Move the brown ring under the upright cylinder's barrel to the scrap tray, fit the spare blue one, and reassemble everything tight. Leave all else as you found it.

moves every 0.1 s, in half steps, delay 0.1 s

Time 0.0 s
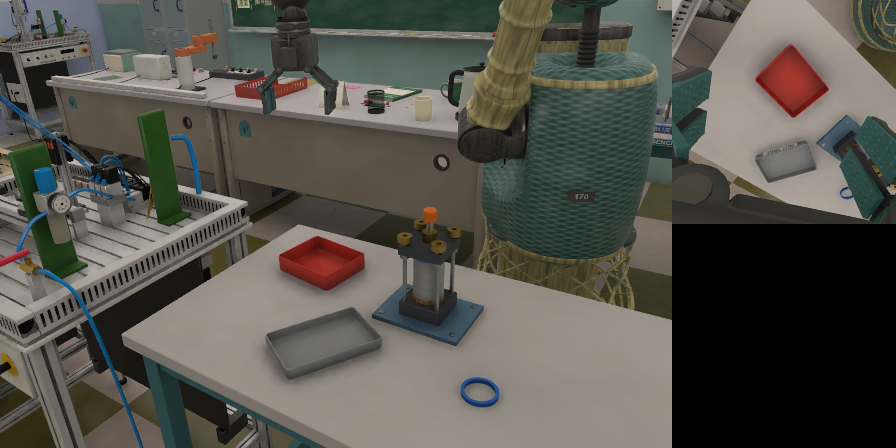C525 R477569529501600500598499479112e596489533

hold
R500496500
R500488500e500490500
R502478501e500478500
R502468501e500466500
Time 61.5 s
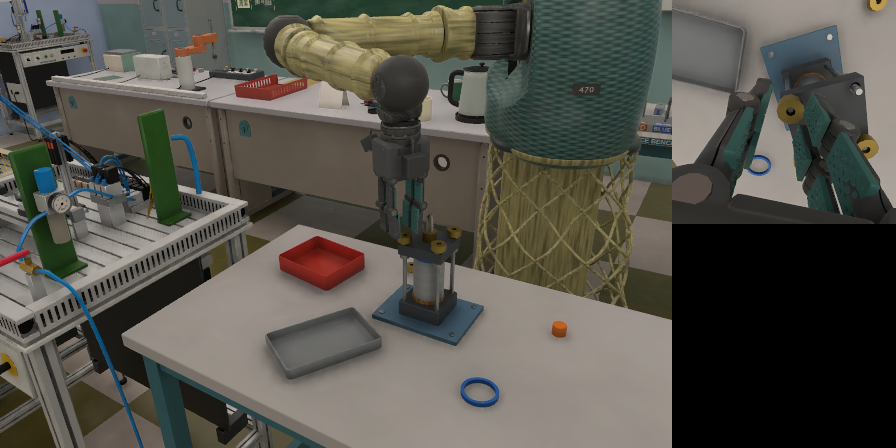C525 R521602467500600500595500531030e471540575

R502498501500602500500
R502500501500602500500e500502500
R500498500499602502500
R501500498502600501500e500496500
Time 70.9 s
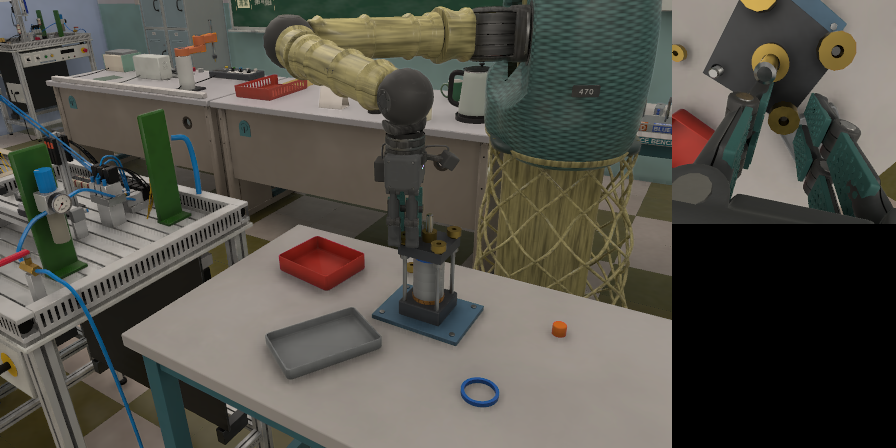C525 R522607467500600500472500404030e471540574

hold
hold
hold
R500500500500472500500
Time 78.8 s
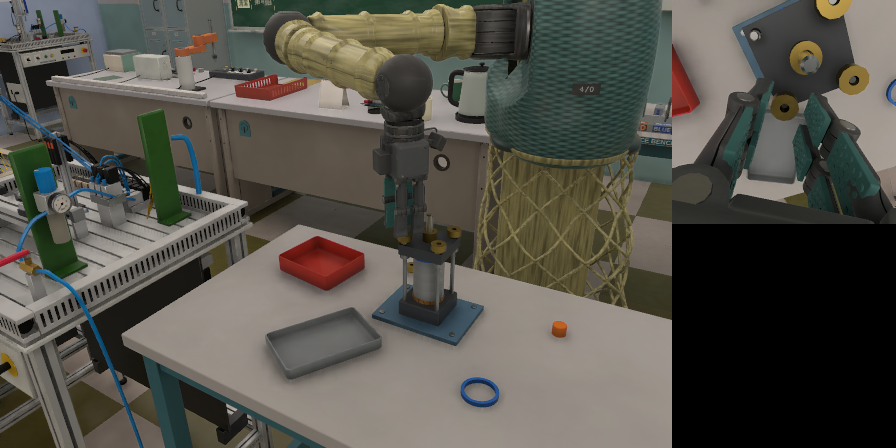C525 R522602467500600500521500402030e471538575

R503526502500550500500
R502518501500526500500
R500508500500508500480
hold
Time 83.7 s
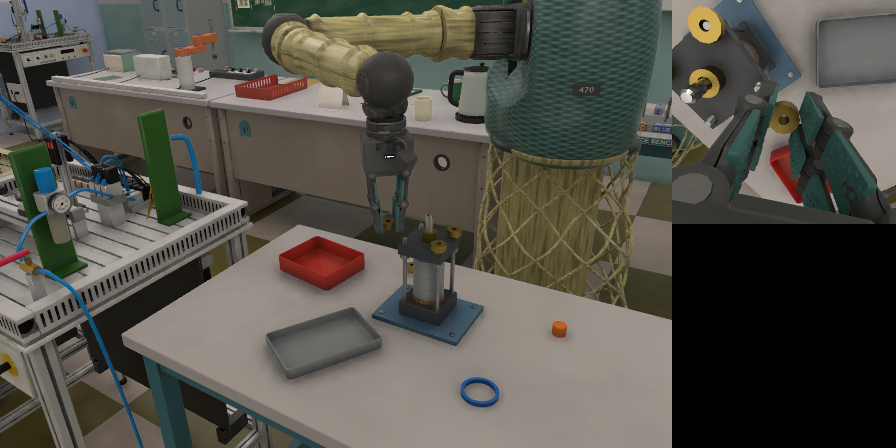C525 R513601469500600500400500501022e469540580

R426540518502602501500e490518534
R427544519501602503500e491516532
R429544518499602502500e492512531
R430548519499604502500e492518531
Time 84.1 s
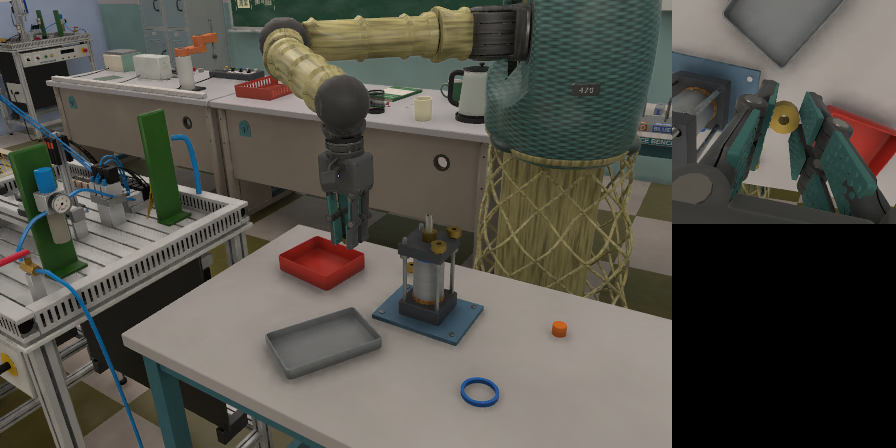C525 R494611473500600501436500577022e466543590

R434552517499602502500e495518523
R437556516499602502500e495516518
R441560514500600500500e497516515
R448566514500602500500e498516511
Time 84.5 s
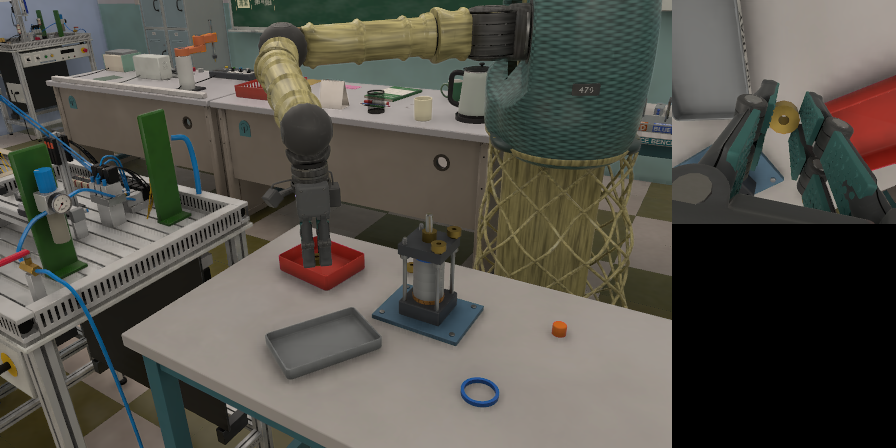C525 R481622477500600500498500600022e465546594

R457572510501598503500e500520500
R471570507501576503500
R485564505500548500500
R494546501499524502500
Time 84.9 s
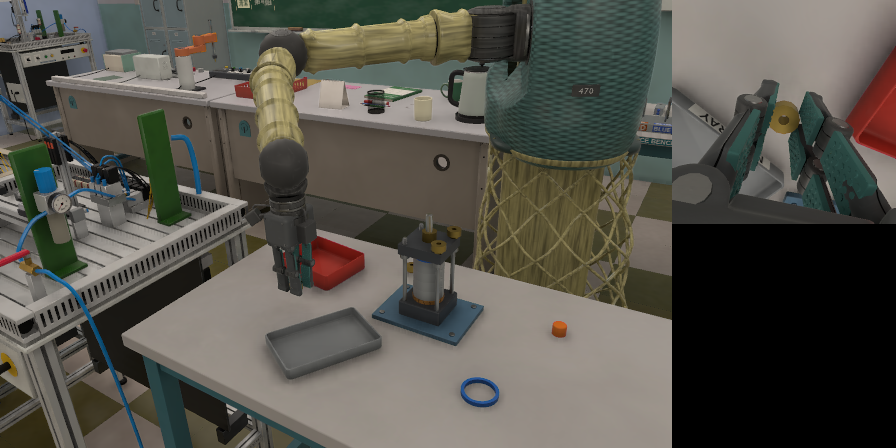C525 R471639479500600501565499576022e466551594

R499530502499508502500
R502518501
R502510501500500500511
R503504499
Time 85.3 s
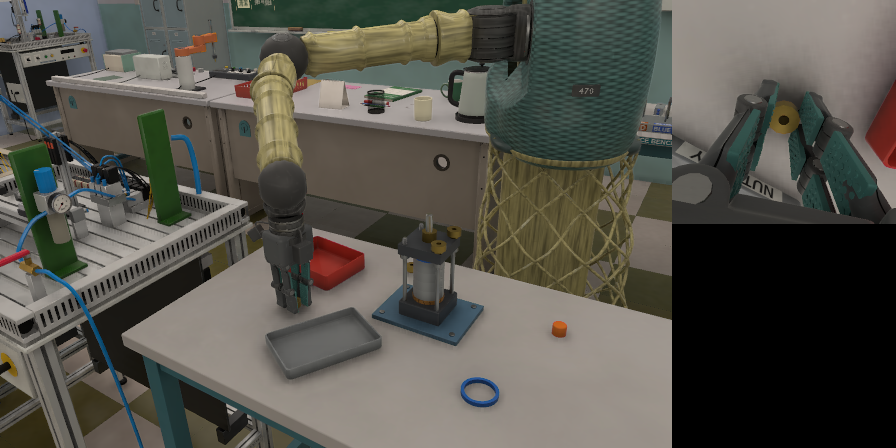C525 R470646479500600500571500571022e466552593

hold
hold
hold
hold
hold
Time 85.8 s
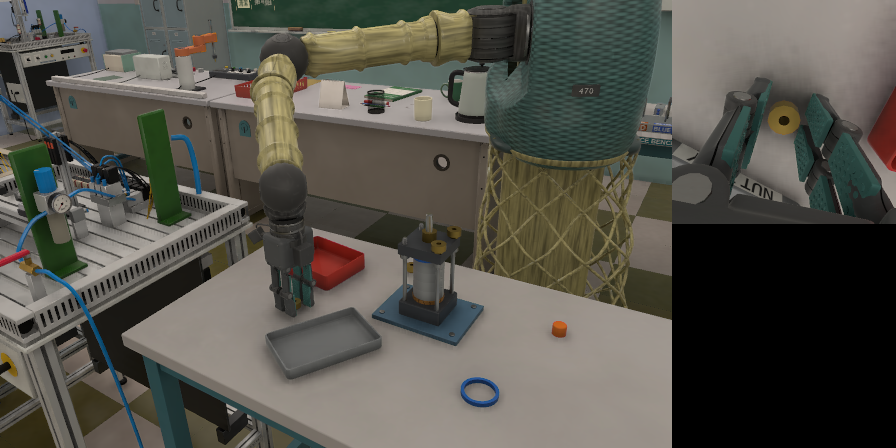C525 R470646479500600500571500571033e466552593

R500482500500500500497
R502462501
R504442501500506500500e498490511
R509426497500520500500e498490511
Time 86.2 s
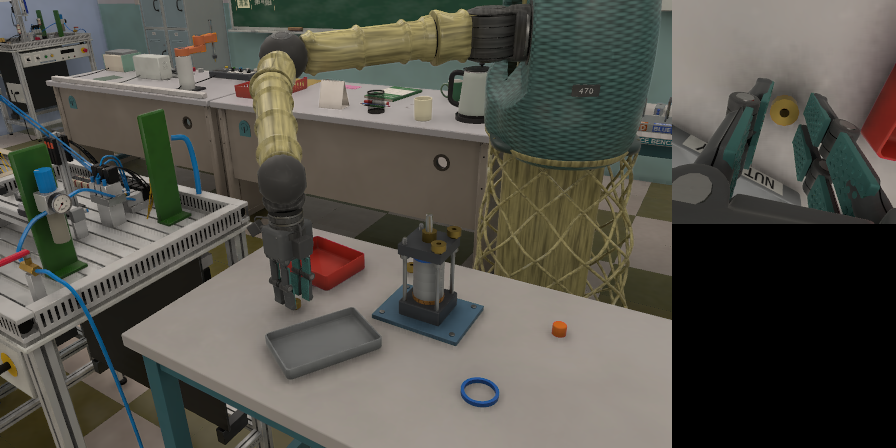C525 R470641479500600500571500570030e466551594

R523410494500548500500
R538398489502574501500
R553400482502586501500
R565412478500588500500e504480479
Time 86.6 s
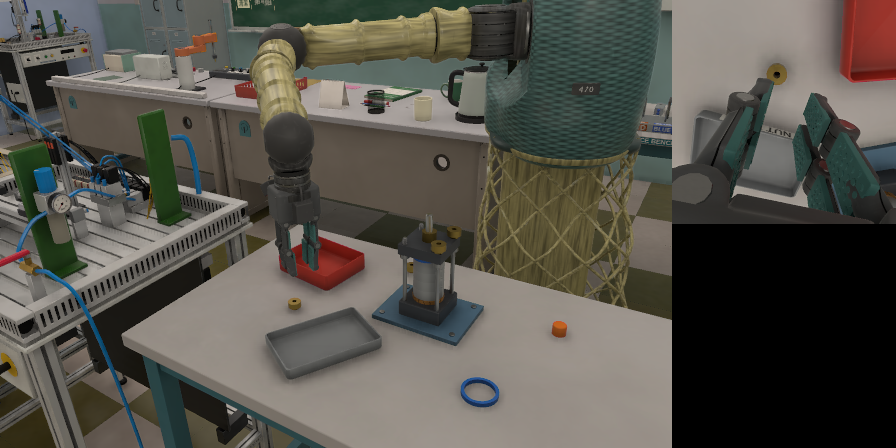C525 R476621477500600500593500536030e465547595

R573426476501586498500e506486473
R579436475501584498500
R582442473502584501500
R587450473502584501500
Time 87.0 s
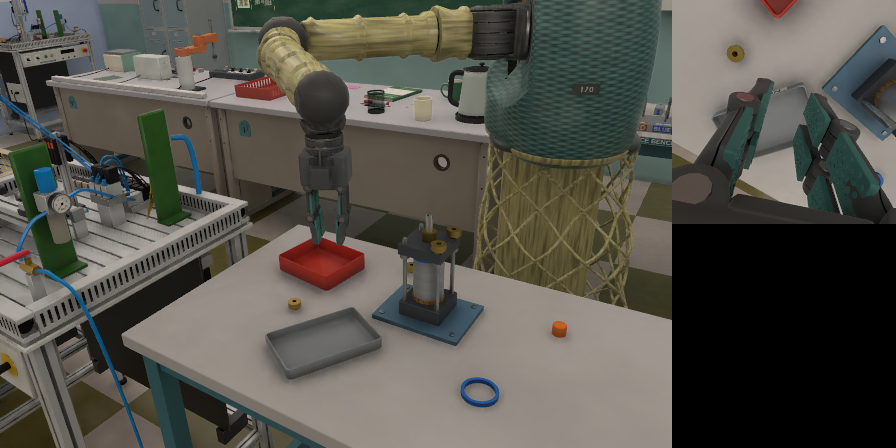C525 R492606472500600500596500472030e466542590

R588454472500582500500e515484452
R589460470500582500500e516490451
R591466471501582498500e519486445
R594472470501582498500e521480447
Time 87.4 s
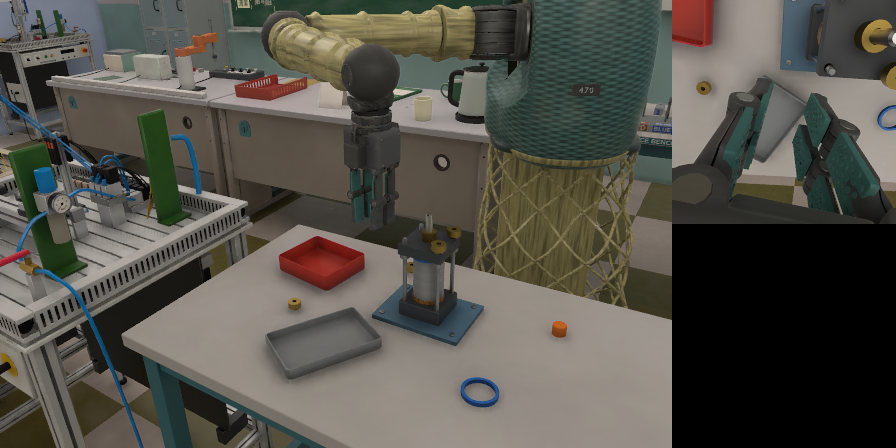C525 R511596466499600500562500422030e470538579

R597478468500584500500e524484442
R591494471500576500500e525490444
R575522477500560500500e521500454
R548542486500538500500e514510468
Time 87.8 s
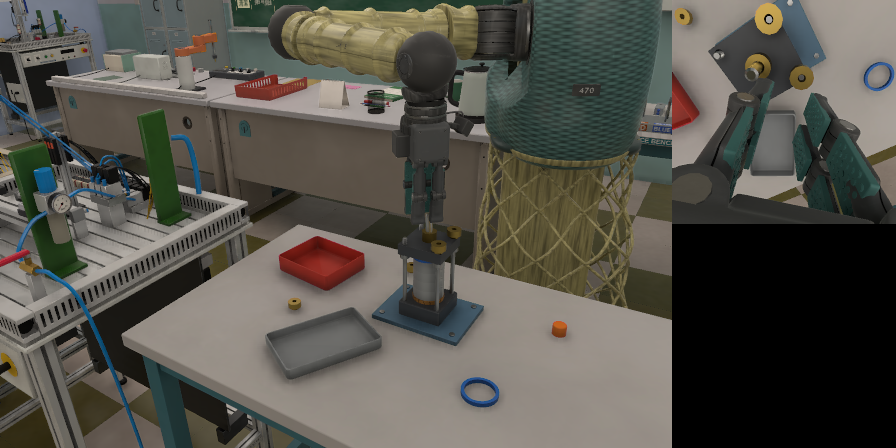C525 R531594460500600500509500400030e475534566

R523548494498518499500e505518484
R508544498
R502536501
R500526500500500500500
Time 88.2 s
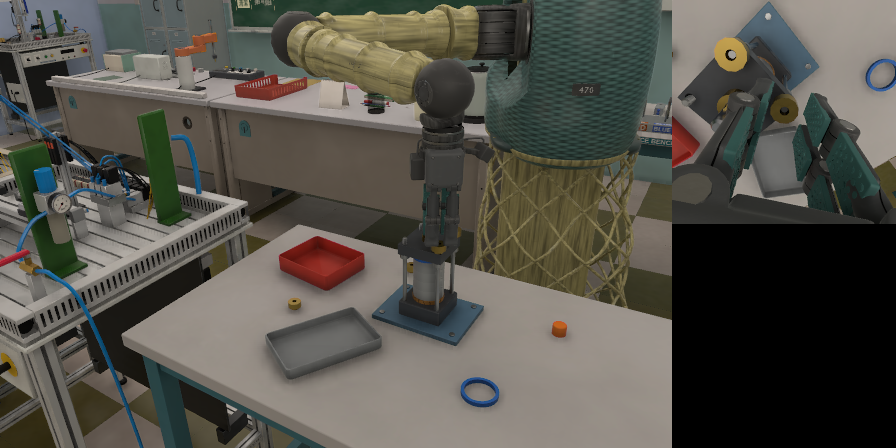C525 R535603458500600500496500400030e477537562

R500518500
R503510499500500500480
R502502501
hold
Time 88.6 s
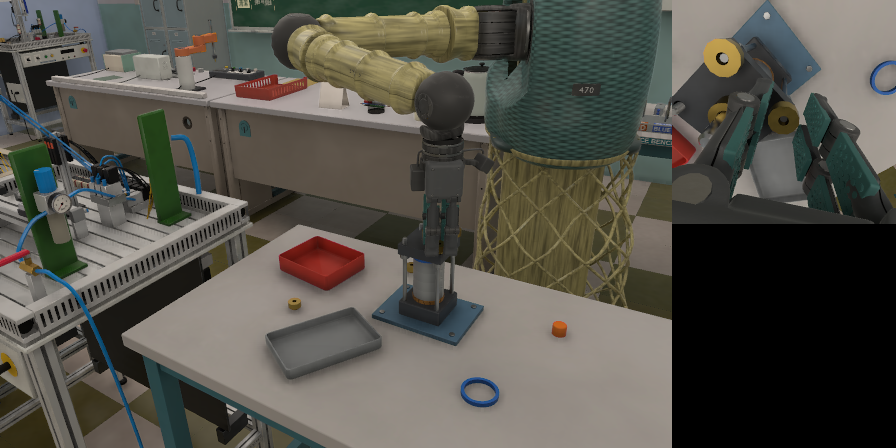C525 R536607458500600500496500400023e477539561

hold
hold
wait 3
R500496500500472500500e499502502
R500494500500442500500
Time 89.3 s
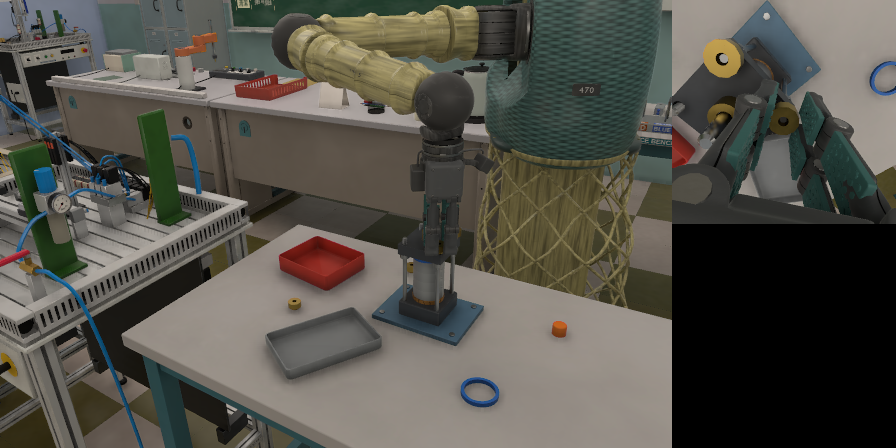C525 R536607458500600500498500400022e477539562

R500494500500420500500e499502502
R501494498500406500500
R501494498500400500500e499502502
R501494498500398500500
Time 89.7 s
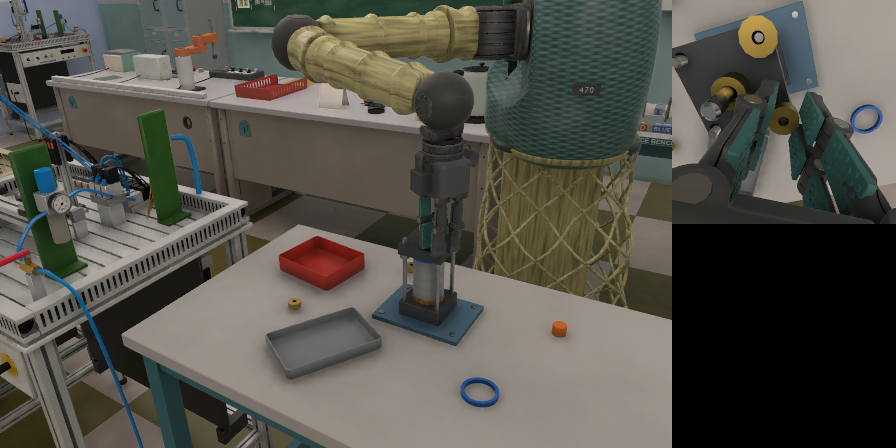C525 R536607458500600500549500413022e477539561

R501494498498398499500e499504502
R501494498498396499500
R501494498499386497500e499502502
R501496498501388498500
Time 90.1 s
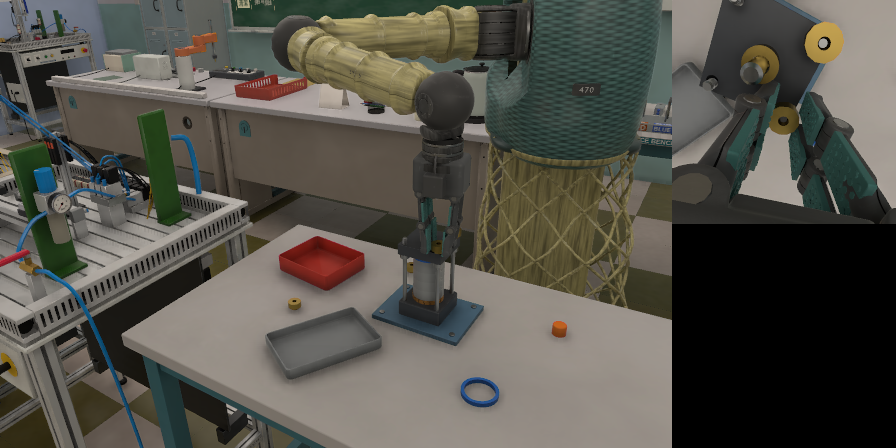C525 R535607458500600500594500467022e477539562

R502496497500396500500e499502502
R502496497499398497500
R504496498499400497500e499504502
R504496498499400497500
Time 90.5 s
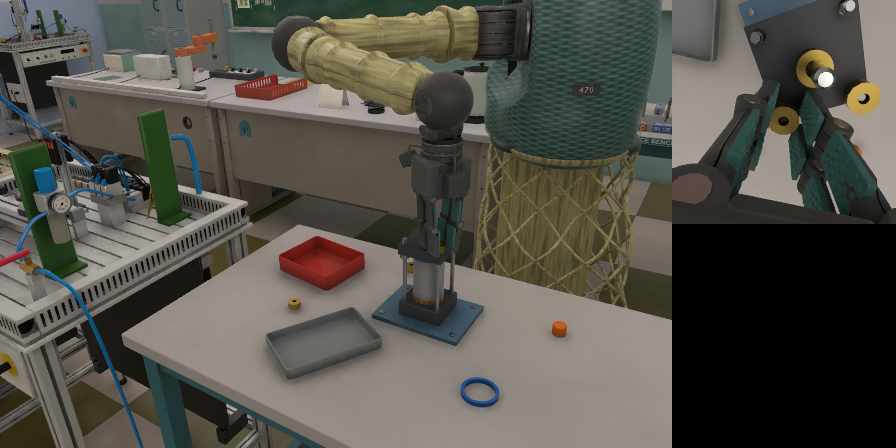C525 R535607458499600500589501546022e477540562

R504496498501398498500e499504502
R504496498501392498500
R503496499499386497500e498506503
R503496499501392498500
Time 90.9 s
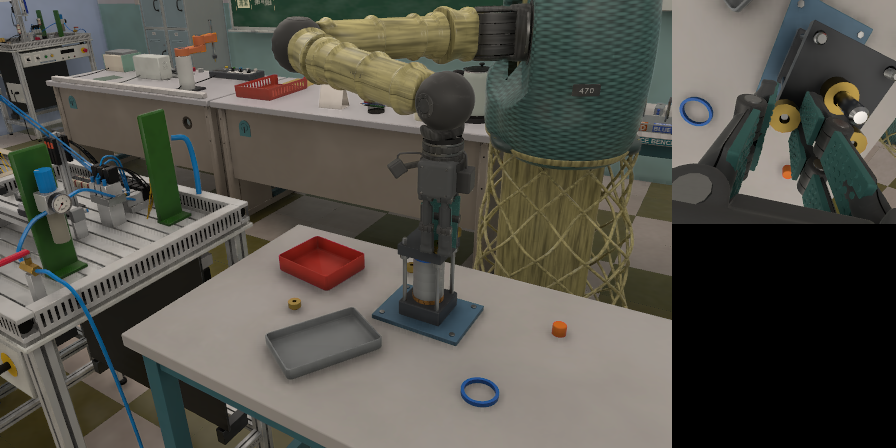C525 R535607458499600500525500597022e477540562

R503496499501398498500e499502502
R503496499500398500500
R503496499500398500500e499502502
R503496499500400500500
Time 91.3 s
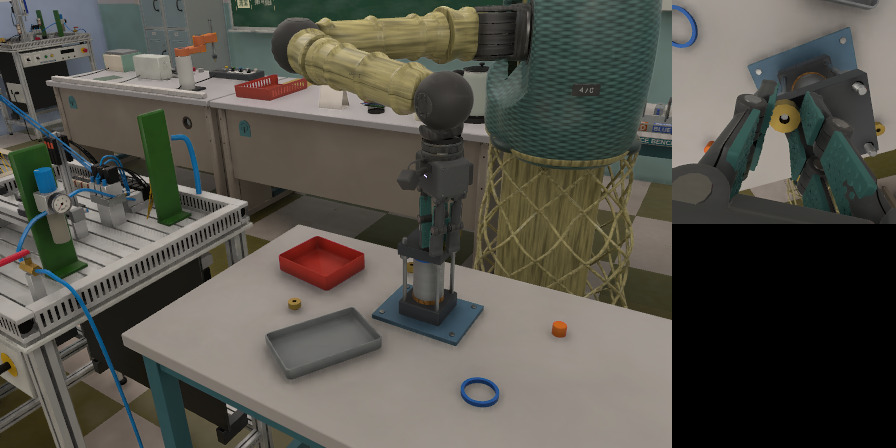C525 R535607458500600500458500591022e477540562

R501496498500400500500e499502502
R501496498500400500500
R501496498501392498500e499504502
R503496499500388500500
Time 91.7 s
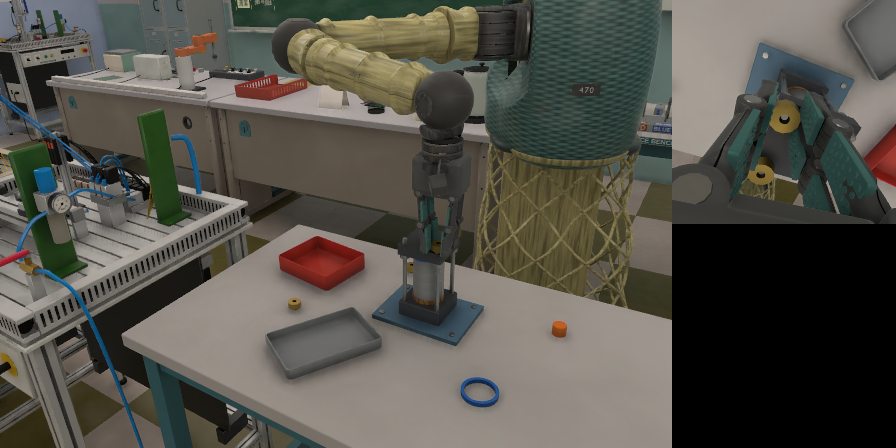C525 R535607458500600500409500542022e477541562

R503498499500408500500e499502502
R503498499500426500500
R503498499500456500500
R503498499500482500500
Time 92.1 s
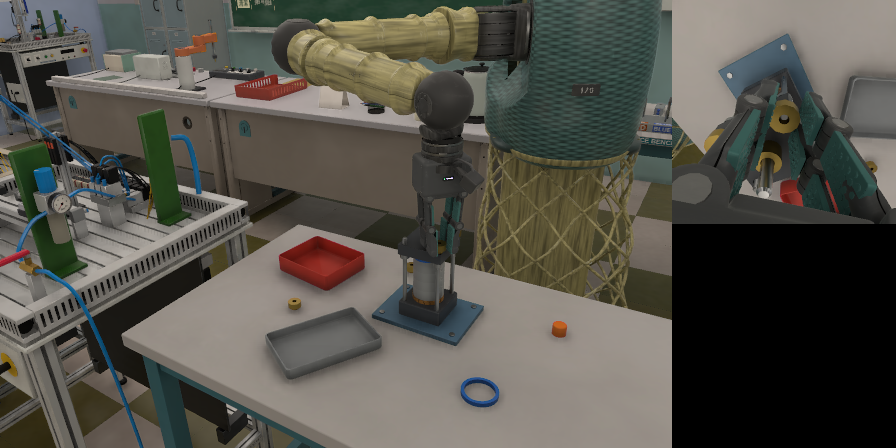C525 R535607458499600500404500472022e477541562

hold
hold
hold
hold
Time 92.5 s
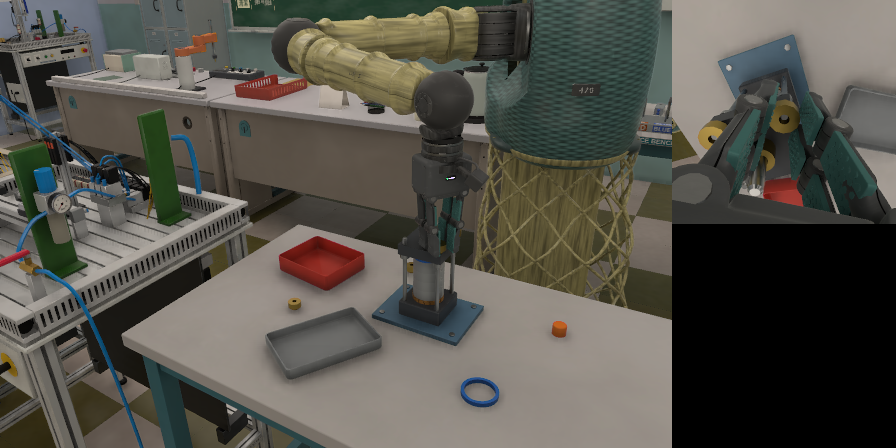C525 R535607458499600500407499464022e477541562

hold
hold
hold
hold
hold
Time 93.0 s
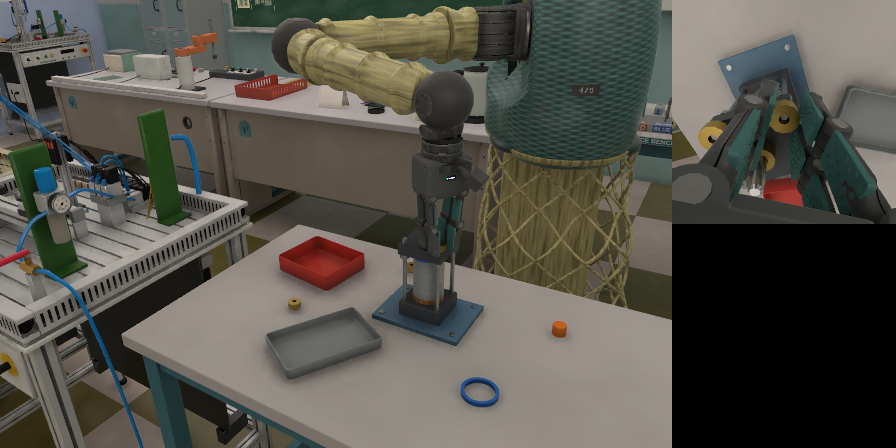C525 R535607458500600500407500464022e477541562

hold
R503498499500502500510
R503498499500502500509
hold
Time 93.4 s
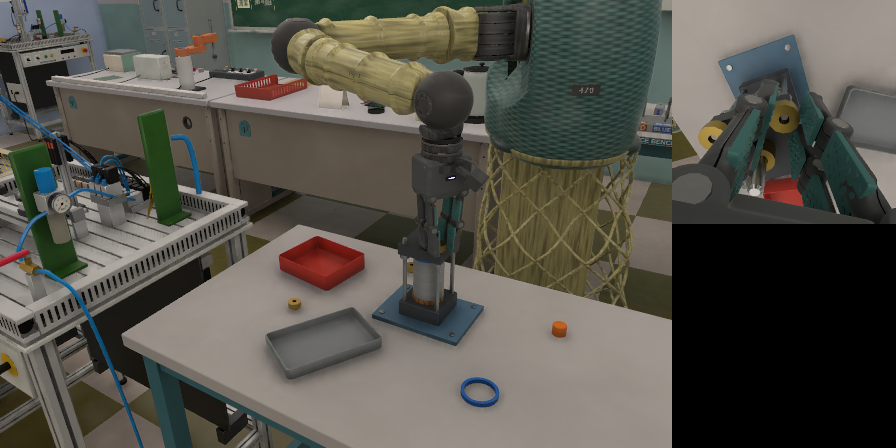C525 R535607458500600500406500465032e477541561

R502500501500500500500
R502498501
R502486501500506500500e499502502
R500474500500514500500e500500500
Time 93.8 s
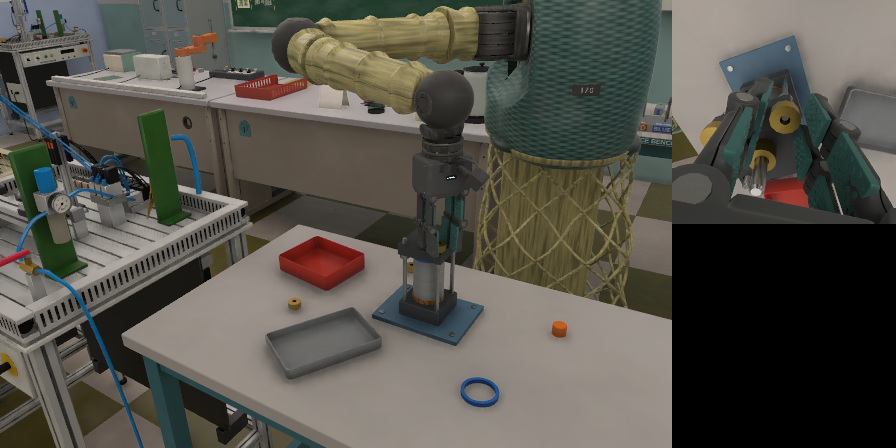C525 R536606458500600500406500465031e477541561

R502476497500532500500
R503482492500554500500
R503490492500578500500e503492495
R503496492500594500500e503498495
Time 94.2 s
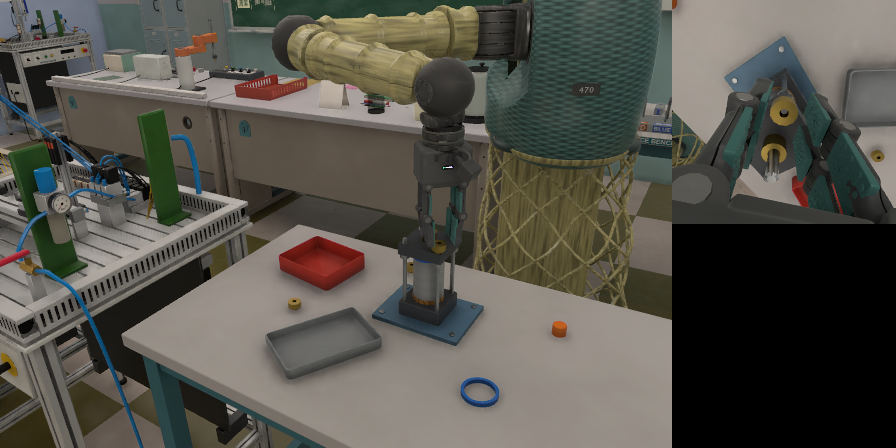C525 R536602457500600500400500496031e477539561

R502498497502602501500e502498497
R501498498502602501500e501496498
R503500499499602502500e500498500
R503500499499602502500
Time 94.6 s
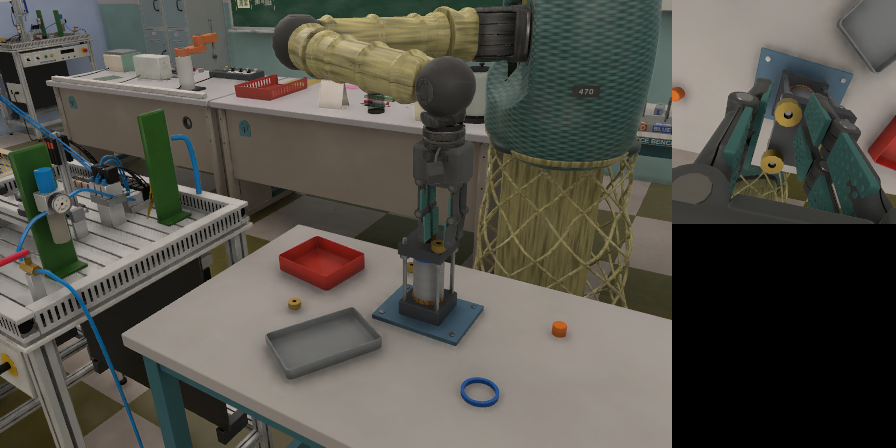C525 R536602456500600500431500573031e478539560

R500498500500602500500e499498502
R500498500500602500500
R502500501500602500500e500500500
R503500499500602500500
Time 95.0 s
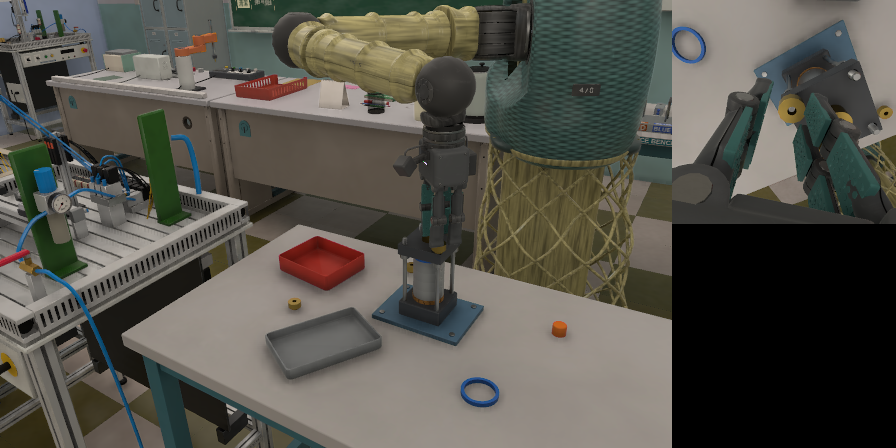C525 R536602456500600500491500600031e478538560

R503500499500602500500e500500500
R502498501502604501500
R502500501502602501500e500498500
R501498498500602500500e499500502
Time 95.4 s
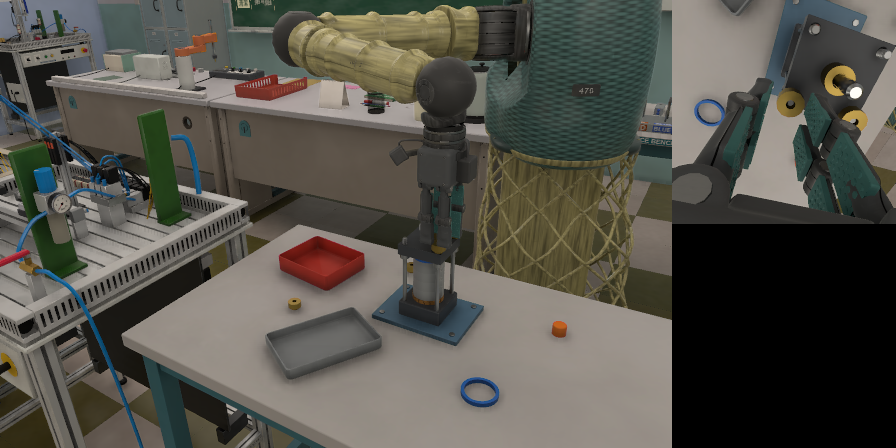C525 R536602456500600500564500577031e478537560

R500500500500602500500e499500502
R500500500500602500500e499500502
R502500501500602500500
R502498501502602501500e501496498
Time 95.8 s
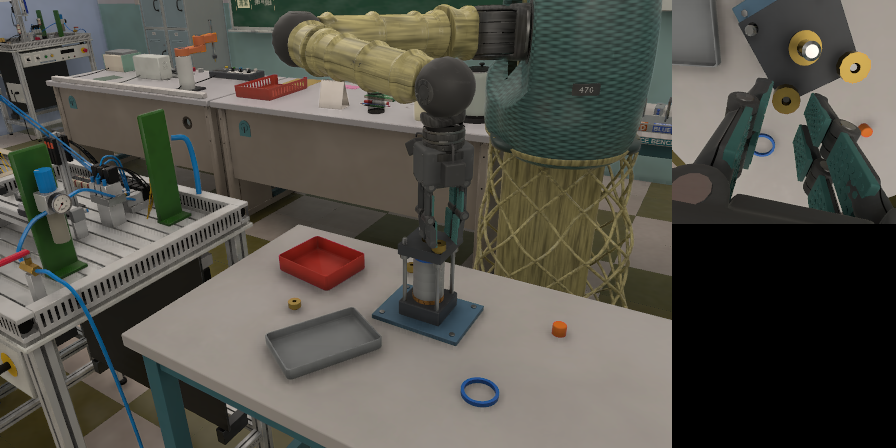C525 R536602456500600500600500502031e478537560

R502498501502602501500
R503498499499602502500e500500500
R501498503499602502500
R498500506500604500500e499502502
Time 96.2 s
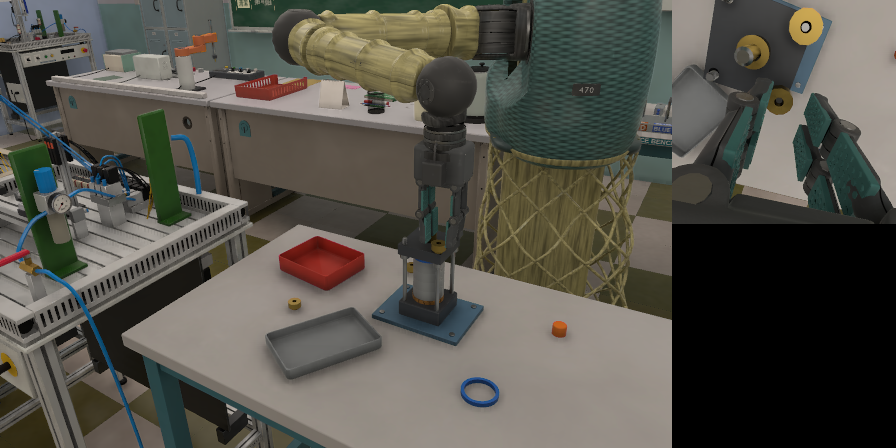C525 R536602456500600500579500439031e478536560

R500500507500602500500
R501506510500600500500e498502503
R500514507500582500500
R501524503500558500500
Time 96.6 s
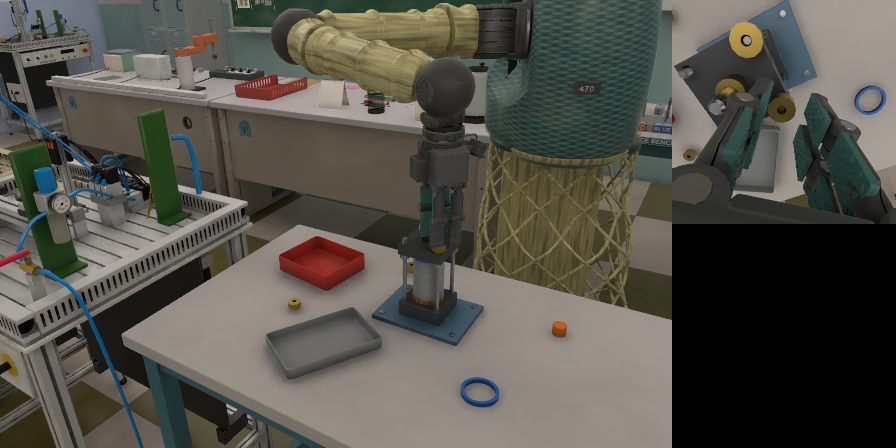C525 R536603458500600500516500401031e477536561

R500522500500532500500
R501512498500512500479
R502504501
hold
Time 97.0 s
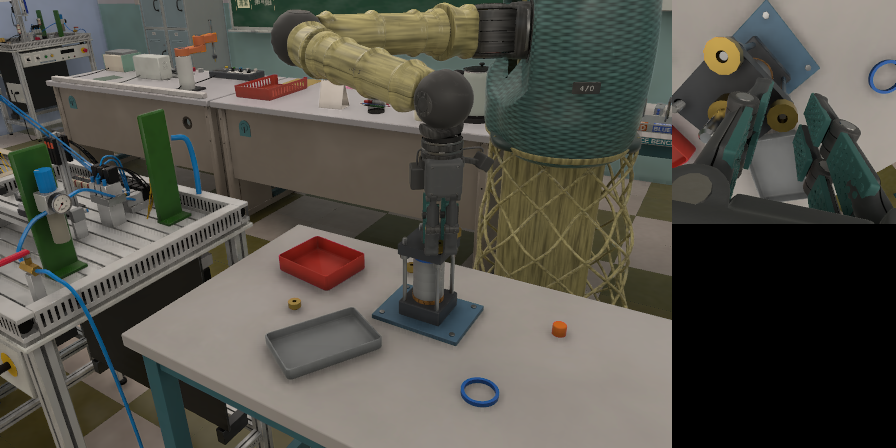C525 R535606458500600500496500400026e477537561

hold
hold
hold
R502500501500472500500e500506500
R501500498500442500500
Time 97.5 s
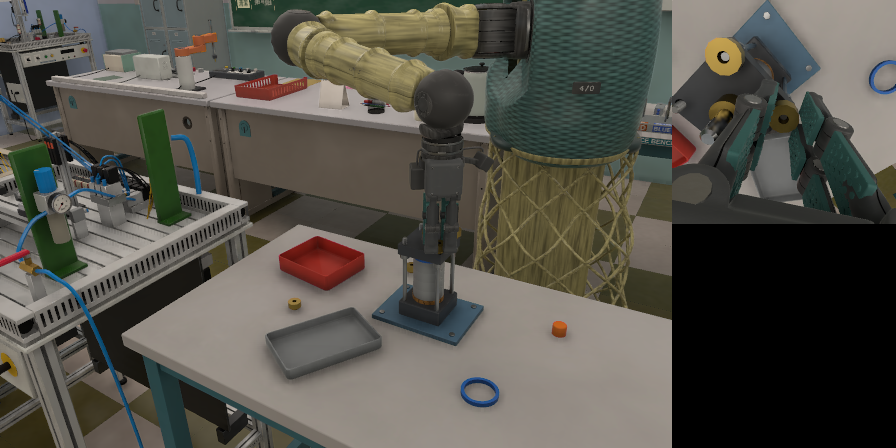C525 R535606458500600500499500400022e477537561

R501500498500420500500e500504500
R501500498500406500500
R501500498500400500500e499502502
R501500498500400500500
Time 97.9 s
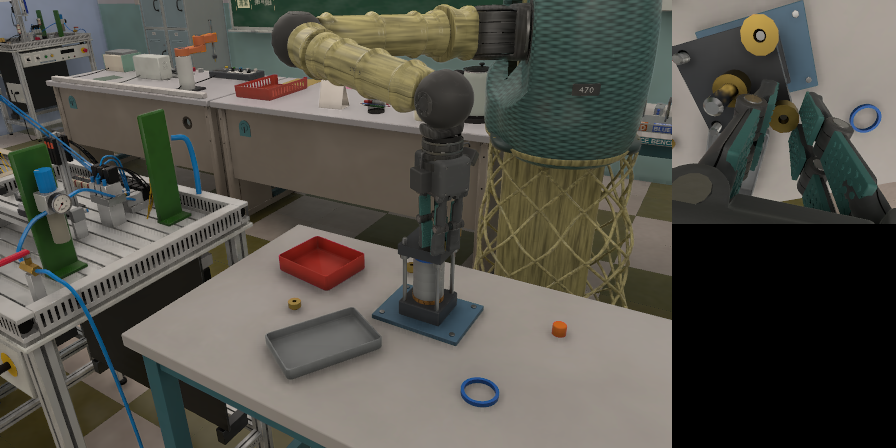C525 R535606458500600500550500413022e477537561

R501500498501398498500e499504502
R501500498501398498500
R501500498501390498500e499506502
R501500498500390500500
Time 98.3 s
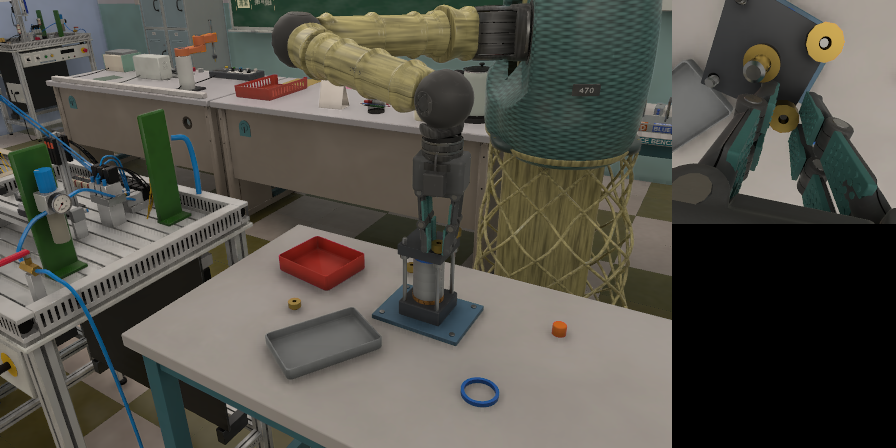C525 R535606458500600500595500468022e477538562

R501500498500396500500e499504502
R502500497501398498500
R504500498501400498500e501508496
R504500498501398498500
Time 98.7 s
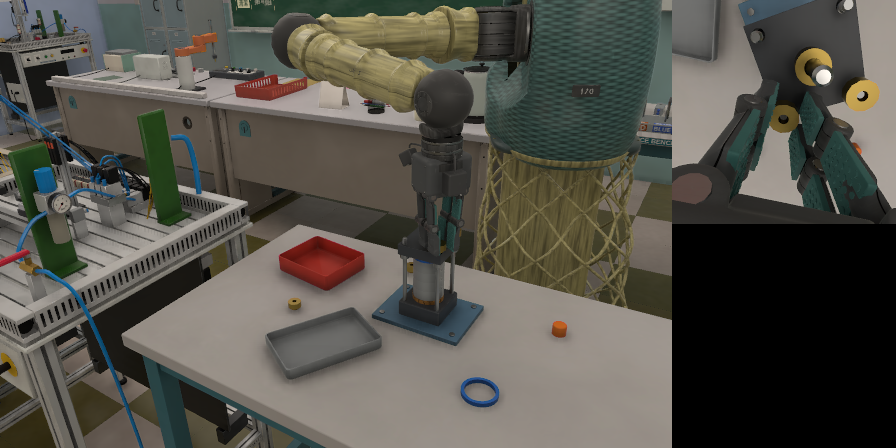C525 R535606458500600500589500545022e477538562

R504500498501398498500e500502500
R503502499501396498500
R503502499501388498500e499508502
R503502499501394498500
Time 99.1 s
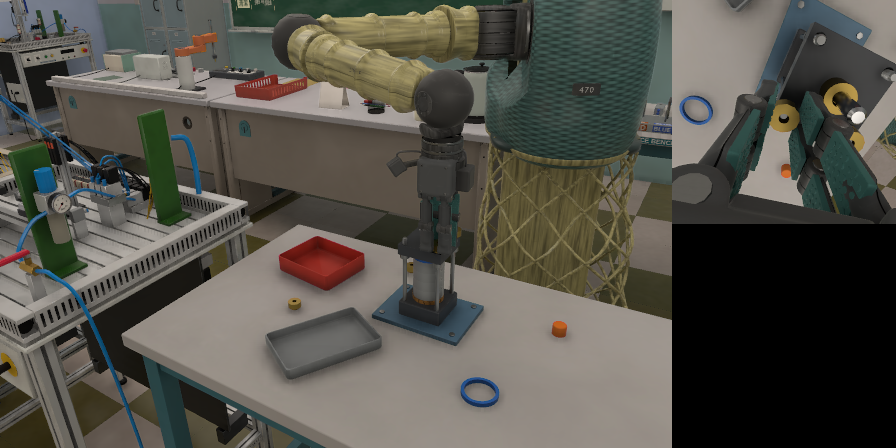C525 R535606458499600500525500597022e477539562

R503502499501398498500e499504502
R503502499501398498500
R503502499501398498500e499504502
R503502499501398498500e499506502
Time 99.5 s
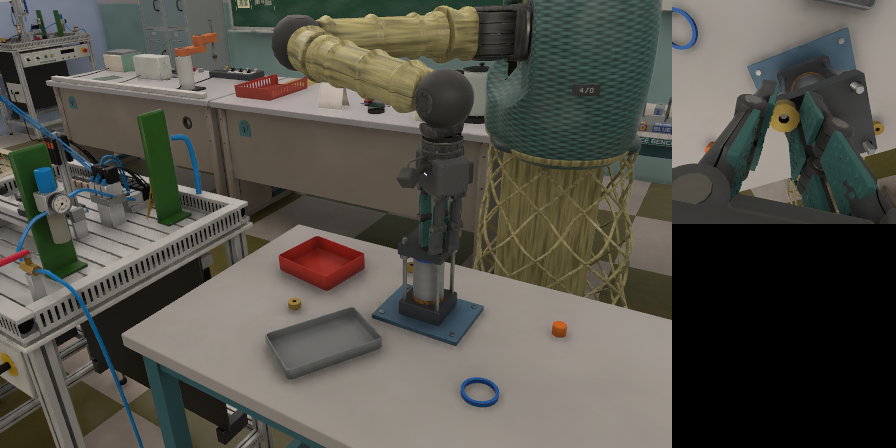C525 R535606458499600500459500591022e477539562

R503502499501398498500
R503502499501400498500e500504500
R503502499501396498500
R503502499501394498500e499508497
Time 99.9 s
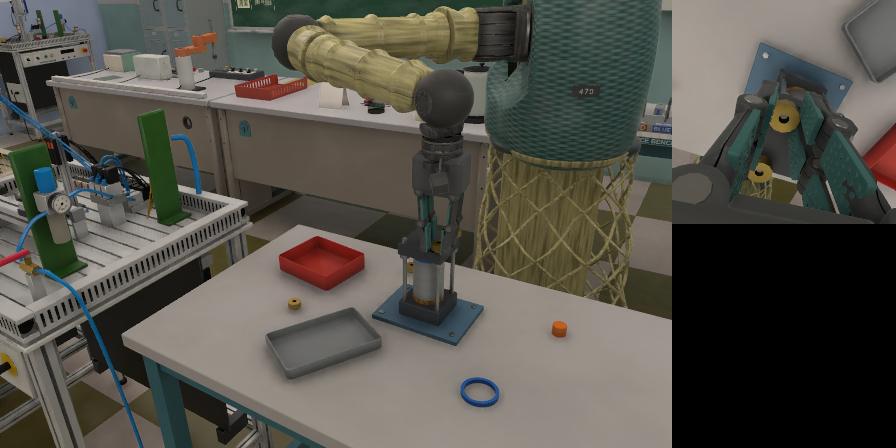C525 R535606458500600500405500530022e477540562

R503502499501408498500
R503502499501424498500e500502500
R503502499501454498500
hold
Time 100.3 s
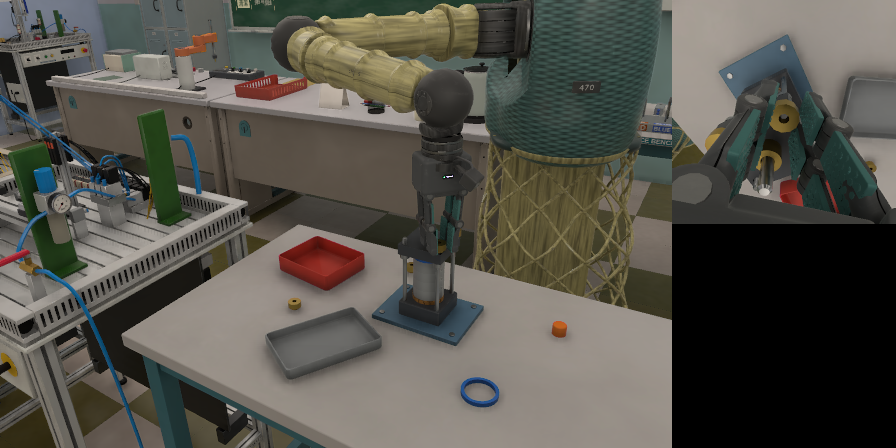C525 R535606458500600499404500472022e477540562

hold
hold
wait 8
R503502499501500498510
R503502499501500498508
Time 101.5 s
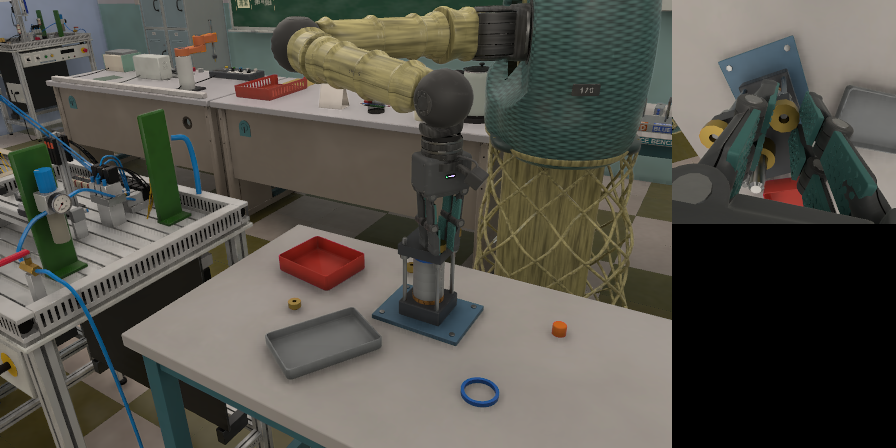C525 R535606458500600499406500465022e477540562

hold
hold
hold
R502488501500504500500
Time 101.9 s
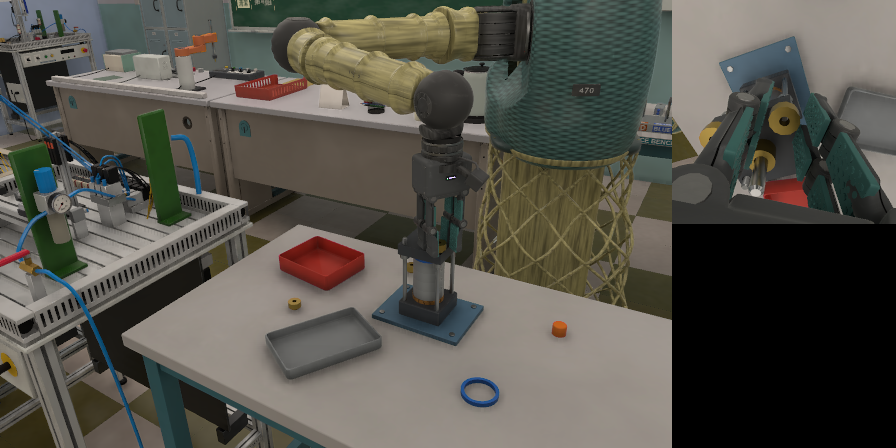C525 R535607458500600500407500464030e477540562

R502476501502510501500
R501474498502530501500e501492498
R503480492500552500500e501494498
R503488492499572502500e502494497
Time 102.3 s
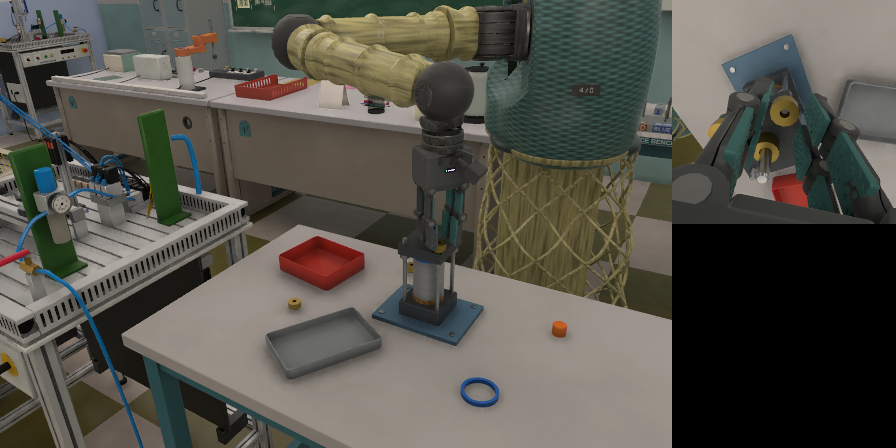C525 R535603458500600501403500475030e477539561

R503496492499590502500e503496495
R503498495500600500500e502498497
R502500497500602500500
R501498498500602500500e500496500
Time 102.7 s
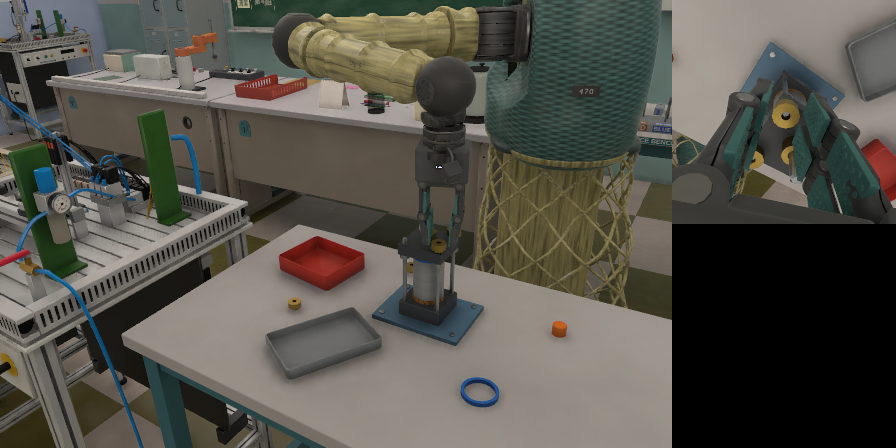C525 R536602456500600500407500538030e478538561

R503498499500604500500e500500500
R502500501502602501500e500500500
R502500501502602501500
R500500500500602500500e499496502
